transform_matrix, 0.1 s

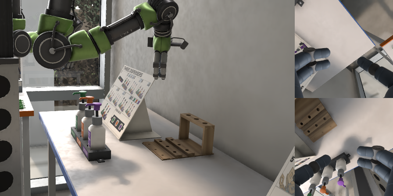R 340 -291 301, 0 -1 -100, -76 -64 1, 44, tips 0 -31 129, 12 30 130, -12 30 131. L 367 385 242, 0 0 -100, -34 94 0, 45, tips 0 32 130, 12 -31 131, -12 -31 131. Base. Camera -479 -1051 464, 69 69 -20, 71 -70 5
right matrix: 0.645 -0.764 -0.003 0.340 -0.764 -0.645 -0.011 -0.291 0.006 0.010 -1.000 0.301; gripper: 0.044; thumb: 0.000 -0.031 0.129; index: 0.012 0.030 0.130; middle: -0.012 0.030 0.131
left matrix: -0.940 -0.340 -0.003 0.367 -0.340 0.940 -0.003 0.385 0.004 -0.002 -1.000 0.242; gripper: 0.045; thumb: 0.000 0.032 0.130; index: 0.012 -0.031 0.131; middle: -0.012 -0.031 0.131
base: 0.000 0.000 0.000

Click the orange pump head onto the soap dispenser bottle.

done
